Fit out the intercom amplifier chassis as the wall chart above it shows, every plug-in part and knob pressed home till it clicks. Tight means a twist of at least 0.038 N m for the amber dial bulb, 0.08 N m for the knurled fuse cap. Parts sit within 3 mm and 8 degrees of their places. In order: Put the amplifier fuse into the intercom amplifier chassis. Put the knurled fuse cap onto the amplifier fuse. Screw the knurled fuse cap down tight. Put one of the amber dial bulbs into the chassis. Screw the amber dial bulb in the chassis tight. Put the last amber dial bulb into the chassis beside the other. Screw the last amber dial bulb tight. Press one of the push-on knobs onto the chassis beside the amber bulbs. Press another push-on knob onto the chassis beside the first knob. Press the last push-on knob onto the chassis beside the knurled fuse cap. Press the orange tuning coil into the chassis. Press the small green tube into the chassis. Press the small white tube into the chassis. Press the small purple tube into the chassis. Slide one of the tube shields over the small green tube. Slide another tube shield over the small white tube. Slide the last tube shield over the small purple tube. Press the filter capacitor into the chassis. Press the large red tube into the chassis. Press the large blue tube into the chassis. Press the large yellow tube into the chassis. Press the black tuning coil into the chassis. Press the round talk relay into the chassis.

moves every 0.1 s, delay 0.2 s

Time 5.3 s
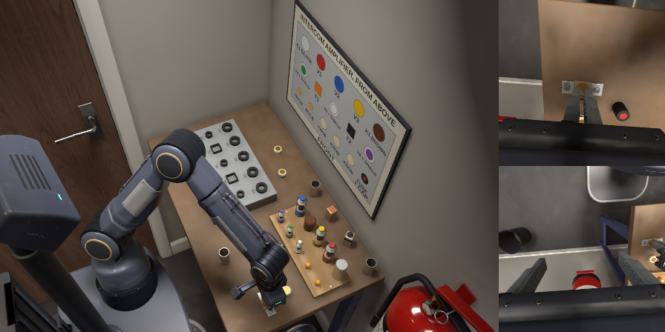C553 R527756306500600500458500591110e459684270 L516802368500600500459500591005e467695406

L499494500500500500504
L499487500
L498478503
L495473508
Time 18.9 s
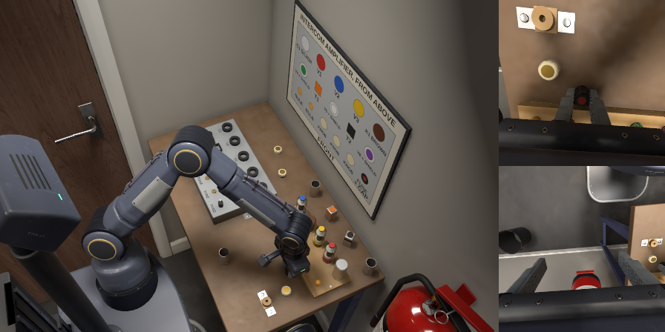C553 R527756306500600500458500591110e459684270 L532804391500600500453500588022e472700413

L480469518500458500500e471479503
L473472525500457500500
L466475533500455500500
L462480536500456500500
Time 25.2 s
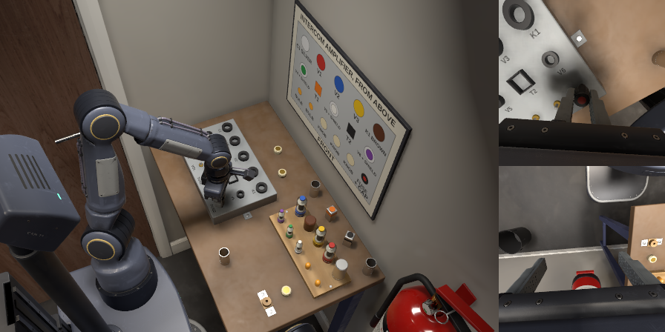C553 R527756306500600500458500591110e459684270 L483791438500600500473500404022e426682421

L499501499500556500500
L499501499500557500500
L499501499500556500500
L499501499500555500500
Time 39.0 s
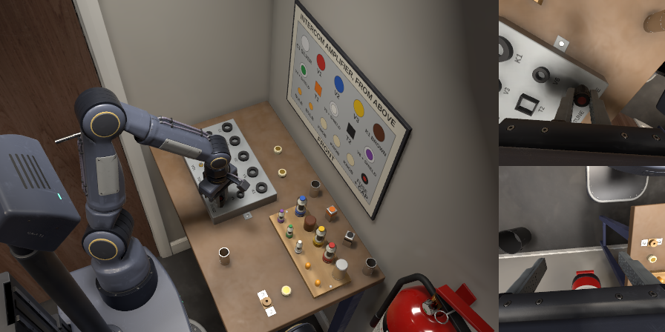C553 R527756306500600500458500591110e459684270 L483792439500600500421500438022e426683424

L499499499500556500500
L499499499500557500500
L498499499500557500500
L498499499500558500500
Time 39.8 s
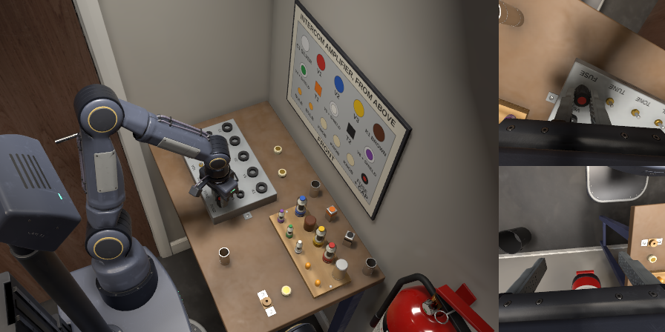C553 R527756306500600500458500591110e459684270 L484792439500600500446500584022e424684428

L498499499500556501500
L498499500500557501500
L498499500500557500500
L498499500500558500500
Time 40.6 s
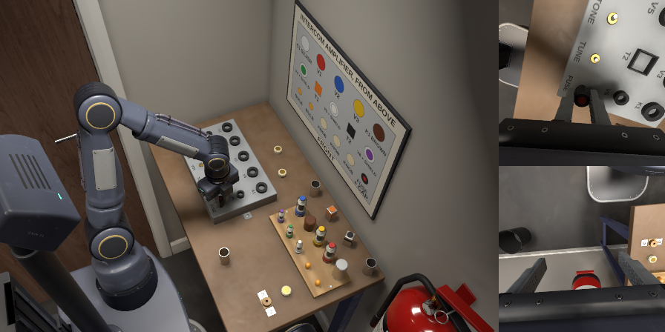C553 R527756306500600500458500591110e459684270 L484792438500600500588500548022e422685431

hold
L499499500500502500500
L499500500500496500500
L499500500500477500500
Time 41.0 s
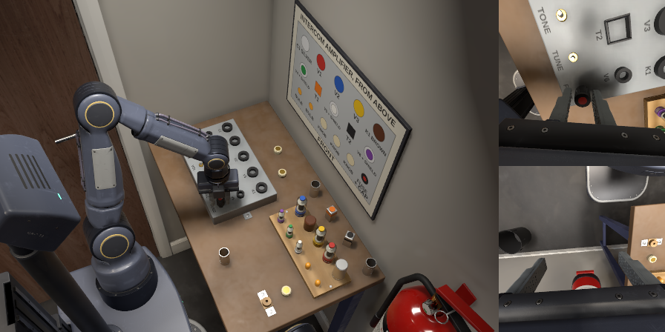C553 R527756306500600500458500591110e459684270 L483792438500600500600500509032e422685431

L499499500500456500500
L499499500500445500500
L499499500500443500500
L499500499500443500500
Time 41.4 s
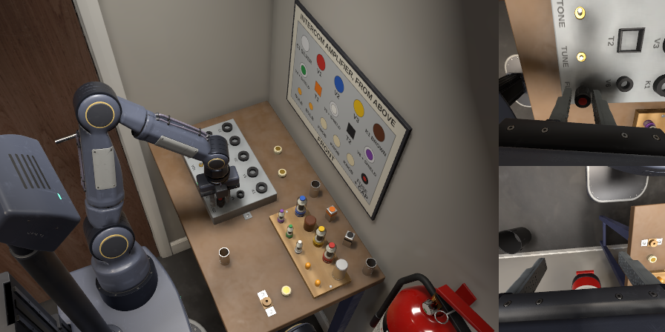C553 R527756306500600500458500591110e459684270 L483792438500600500588500548031e422685430

L500500499500442500500
L499499500500444500500
L499499500500443499500
L499499500500442499500
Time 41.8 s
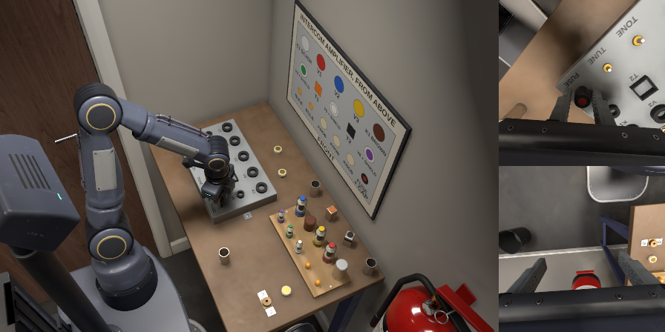C553 R527756306500600500458500591110e459684270 L483792438500600500524500597031e423684429

L499500499500443500500
L499499500500443500500
L499499500499443500500
L499499500499443500500
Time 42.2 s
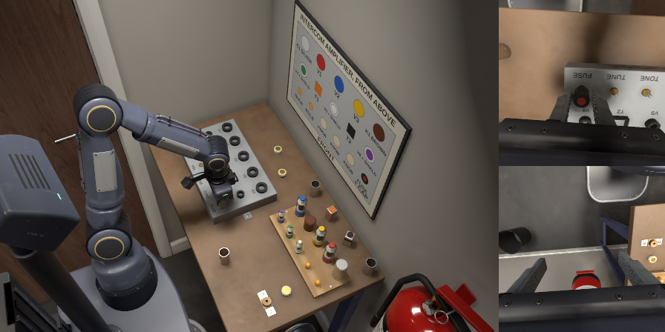C553 R527756306500600500458500591110e459684270 L483792438500600501444500583031e424684427

L499500499500444500500
L499500499500443500500
L499500499500443500500
L499499500500442500500
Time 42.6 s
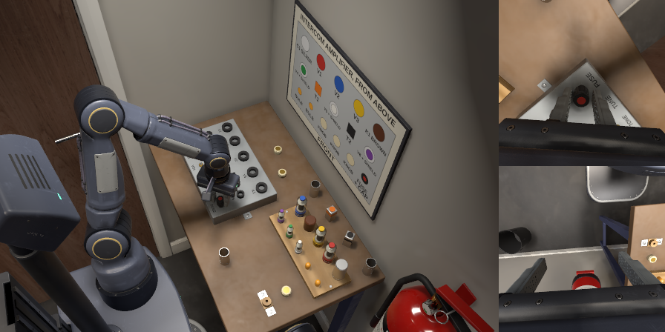C553 R527756306500600500458500591110e459684270 L483792438500600500401500516031e425683425

L499499500500444500500
L499499500500443500500
L499500500500443500500
L499500500500442500500
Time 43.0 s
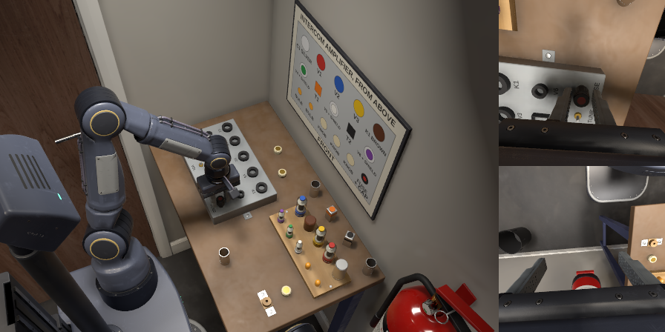C553 R527756306500600500458500591110e459684270 L483792438499600500421499439031e426683423

L499499500500446500500
L499499500501466500500
L499499499501488500500
L499500499
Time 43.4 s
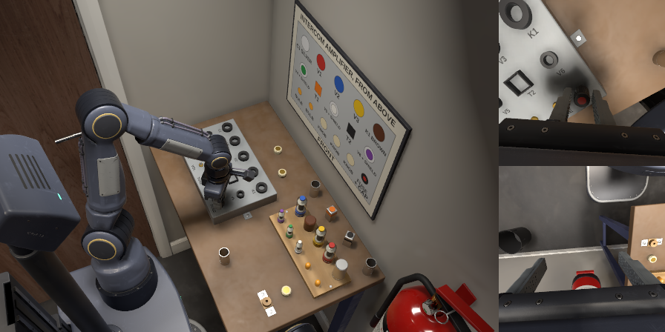C553 R527756306500600500458500591110e459684270 L483792439499600499488499401031e427682421

L499500500500500499491
hold
L499499500500500500500
hold
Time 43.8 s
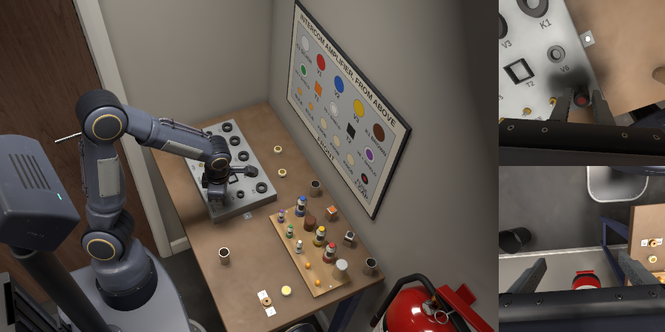C553 R527756306500600500458500591110e459684270 L483792438500600500492500400031e427682421

L499499500500500500491
hold
hold
hold
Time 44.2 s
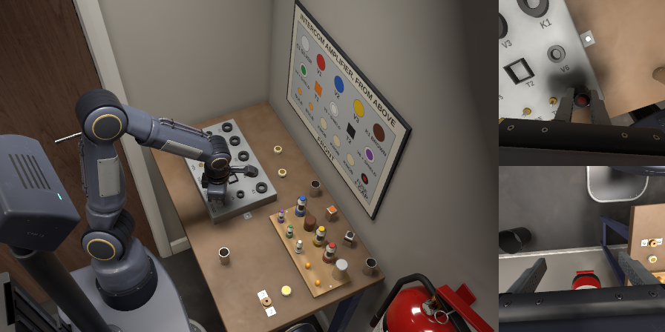C553 R527756306500600500458500591110e459684270 L483792438500600500492500400022e427682421

L499499500500522500500
L499499500500544500500
L499499500500554500500
L499499499500553500500
L499499499500553500500
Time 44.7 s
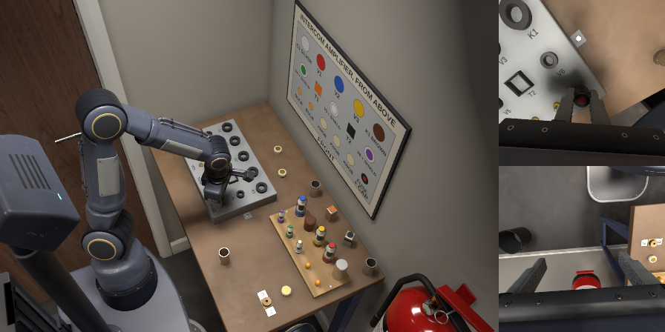C553 R527756306500600500458500591110e459684270 L483792438500600500454500411022e426682423

L499499499500554500500
L499499499500554500500
L499499499500554500500
L499499499500555500500
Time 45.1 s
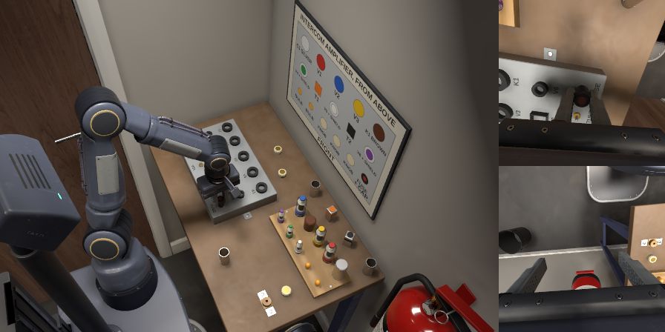C553 R527756306500600500458500591110e459684270 L484793439500600500405500469022e425683425

L498499499500555500500
L498499499500553500500
L498499499500554500500
L498499499500555500500
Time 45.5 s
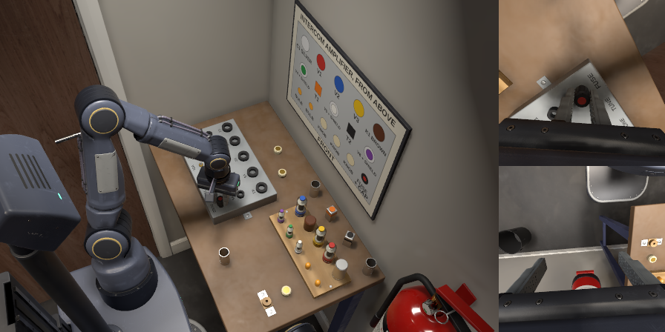C553 R527756306500600500458500591110e459684270 L484793439500600500411500545022e425683427

L498499499500553500500
L498499499500554500500
L498499499500555500500
L498499500500555500500
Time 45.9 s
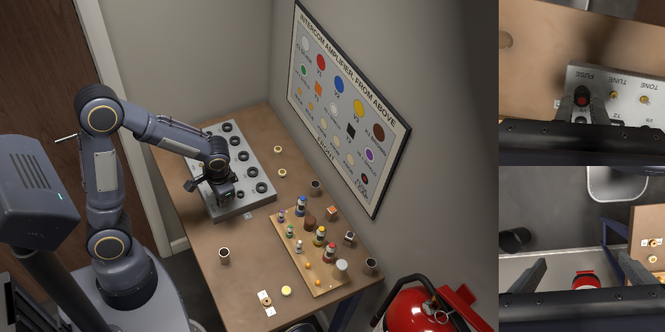C553 R527756306500600500458500591110e459684270 L484793438500600500468500595022e424684428

L498499500500553500500
L498499500500554500500
L498499500500553500500
L498499500500545500500
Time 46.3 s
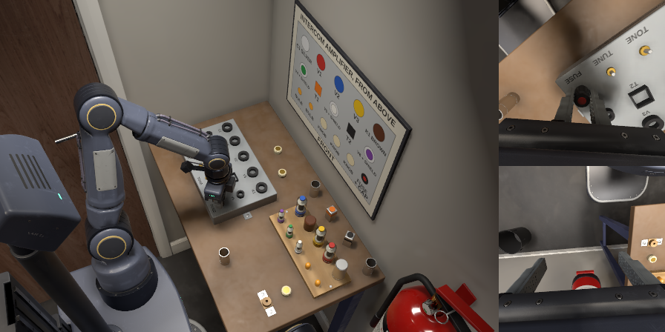C553 R527756306500600500458500591110e459684270 L484793438501600500544500590022e423685430

L498499500500534500500
L498499500501530500500
L498499500501529500500
L499499499500529500500
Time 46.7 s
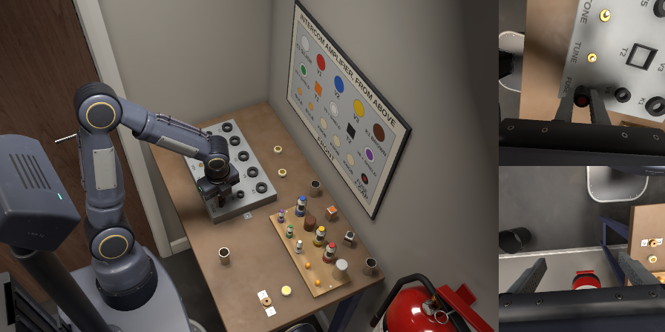C553 R527756306500600500458500591110e459684270 L484793438500600500587500549022e422685431

L499499499500527500500
L499499498500519500500
hold
L498499499
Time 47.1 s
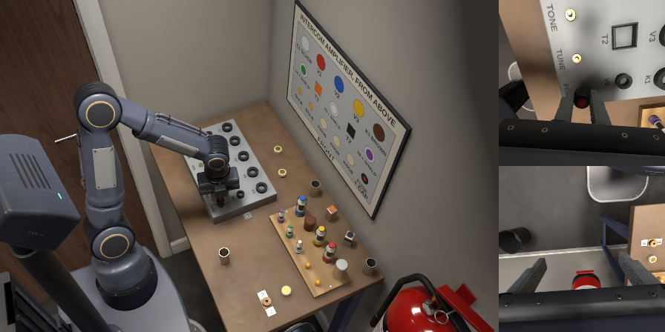C553 R527756307500600500458500591110e459684270 L484793439500600500599500512022e422685432

hold
hold
L498499499500500500513
hold
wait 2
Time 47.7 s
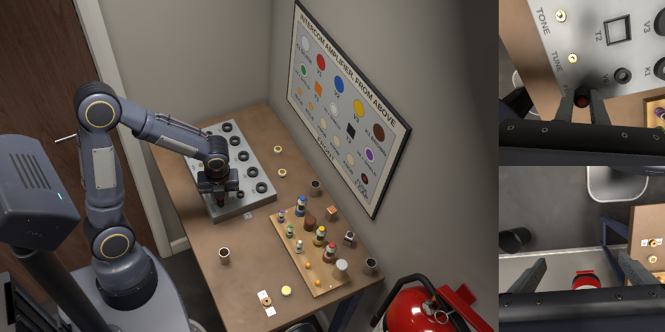C553 R527756306500600500458500591110e459684270 L484793439501600500600499509022e422685431

hold
hold
L500497500
L500491500
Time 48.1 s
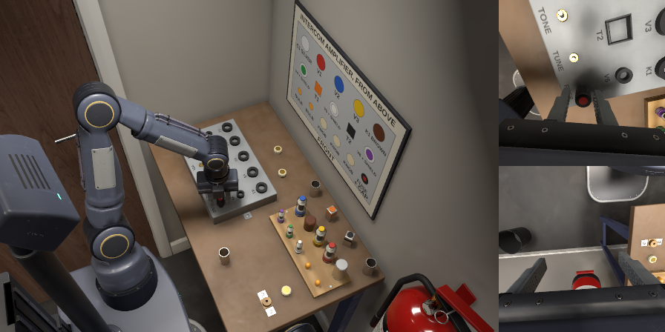C553 R527756306500600500458500591110e459684270 L483793438500600500600500509035e422685431

L500484499500498500500
L501478498500493500500
L508478493500485500495
L518483486500476500500
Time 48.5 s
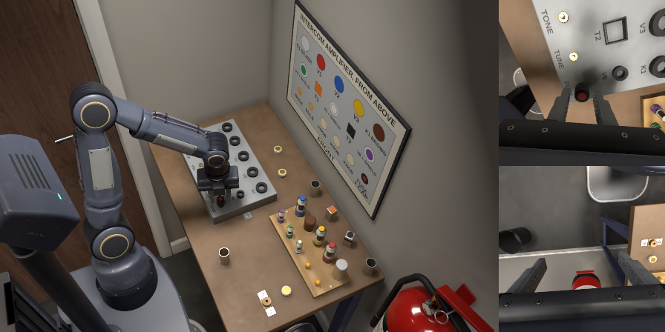C553 R527756306500600500458500591110e459684270 L484787438500600500599500513035e419684430

L528489477500471500500
L537494471500469500500
L542497468500469500500
L543500467499469500500
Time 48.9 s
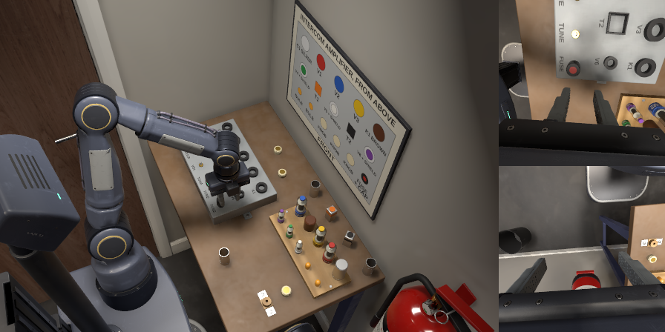C553 R527756306500600500458500591110e459684270 L495782430500600500587500550030e426685430

L543501467499469500500
L542502467500469499500
L541502468500470499500
L543503467500469499500e542510477
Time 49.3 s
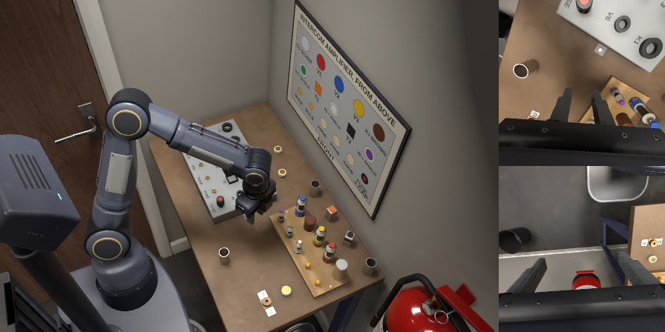C553 R527756306500600500458500591110e459684270 L513782416500600500557500582030e444688427

L543503468500469500500
L542503467500469500500
L541505468500469499500
L536510472500469499500
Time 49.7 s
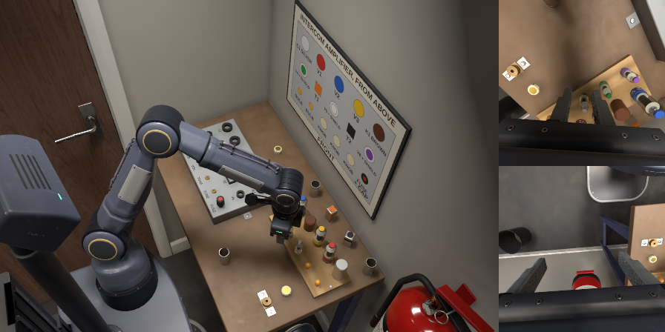C553 R527756306500600500458500591110e459684270 L532783402499600500515500599030e461693416

L528516479500469499500
L519523486500469499500
L509522493500475499500
L502516497499486499500
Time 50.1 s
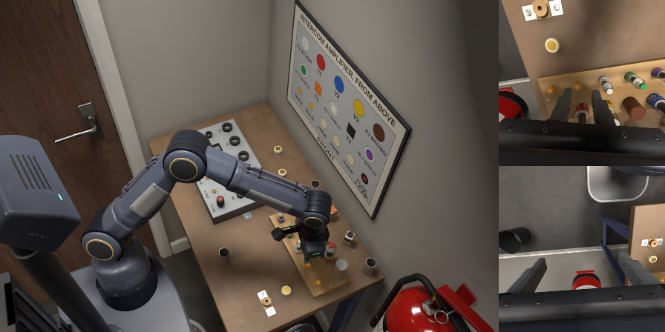C553 R527756306500600500458500591110e459684270 L544790393499600501471499596030e473700406

L499508501499495499500
hold
L499500501
hold
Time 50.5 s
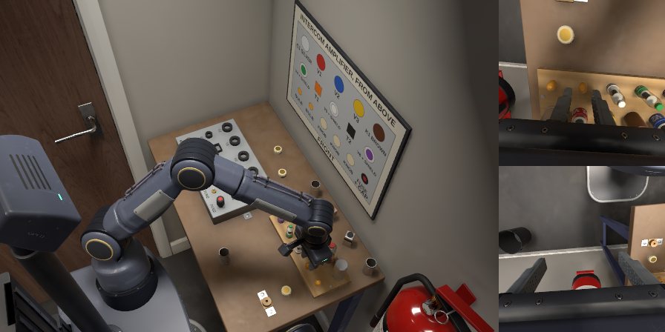C553 R527756306500600500458500591110e459684270 L545795392500600500458500591030e475702405

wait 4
L498499501
hold
hold
hold
L500503500
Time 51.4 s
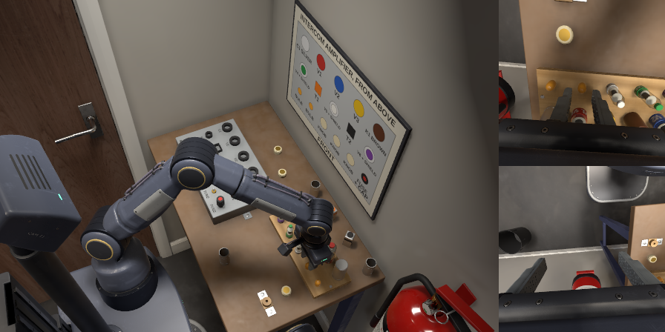C553 R527756306500600500458500591110e459684270 L545795392500600500459500591030e475702405

L500508500
L499514501
L498516501
L499513501
L499509500500500500492
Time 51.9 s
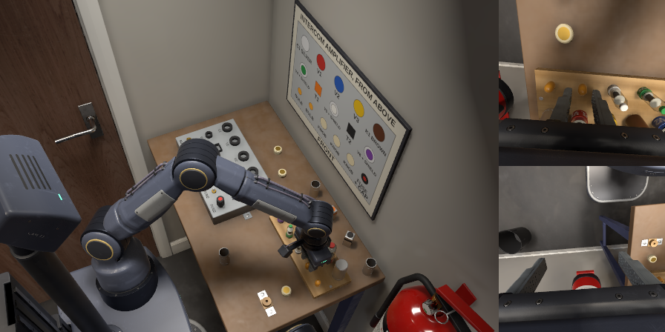C553 R527756306500600500458500591110e459684270 L545799392500600500459500591030e477704405

hold
hold
hold
hold
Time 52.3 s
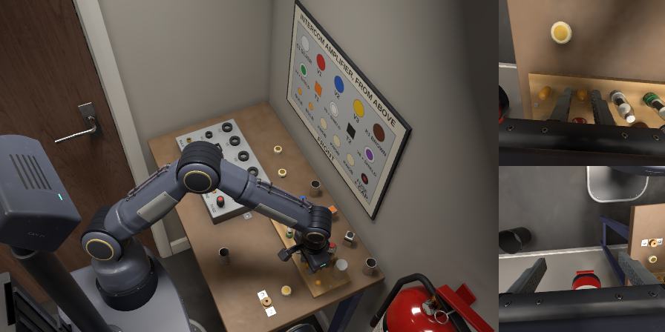C553 R527756306500600500458500591110e459684270 L545803392500600500459500591030e478705405

L499500501500500500492
L499500501500500500492
L499499500500500500492
L499499500
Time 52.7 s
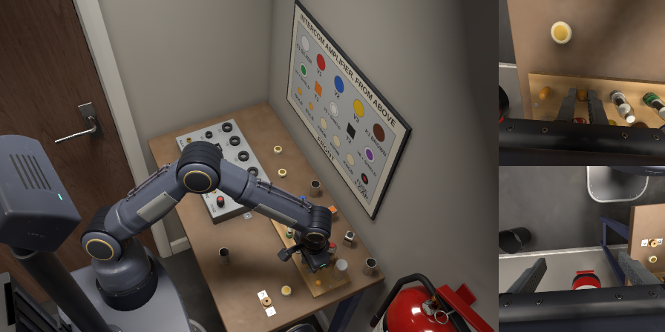C553 R527756306500600500458500591110e459684270 L545803392500600500459500591015e478705405

L499499500500500500494
L499498500500500500494
L499493500
L498485501500498499500
L497473502500488499500
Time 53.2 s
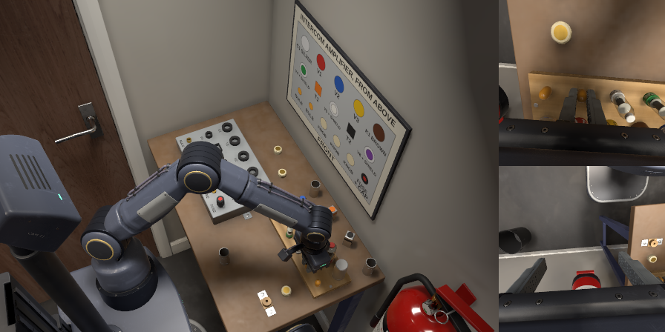C553 R527756306500600500458500591110e459684270 L545802392500600500459500591014e478704405

L495463504500477500500
L492458509500472501500
L488459514500471500500
L483464520500470500500
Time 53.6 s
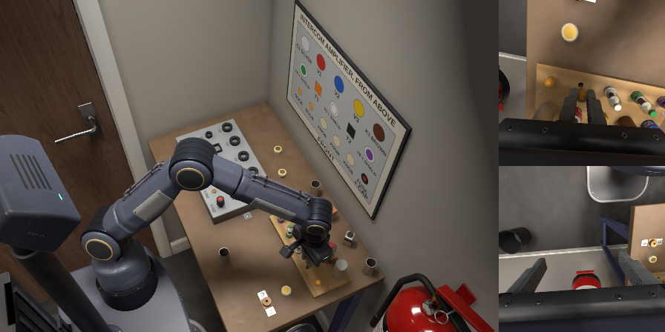C553 R527756306500600500458500591110e459684270 L544790393500600500440500580014e472699404

L478472525500471500500
L473479532500470500500
L468485536500470500500
L466492540500471501500
